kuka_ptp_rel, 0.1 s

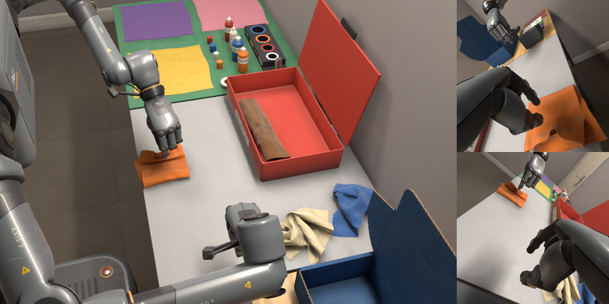R joints 12 61 -15 84 -76 77 96, 485 -297 108, 2 8 -100, 13 99 8, 20, tips 17 21 124, 26 71 125, 6 44 75, -13 41 66. L joints 39 70 -75 133 52 -30 4, 393 50 65, 3 -12 -99, -28 95 -12, 5, tips 17 -31 124, 25 -62 125, 6 -44 75, -13 -40 66. Torso joints 691. Base. Camera 300 -844 971, 20 67 -72, 96 -28 1

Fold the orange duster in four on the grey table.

R: GRIP(19.8)
L: PTP_REL {A1 0.27, A2 -3.28, A3 -0.54, A4 -0.79, A5 -2.52, A6 -4.50, A7 2.72}
L: GRIP(5.3)
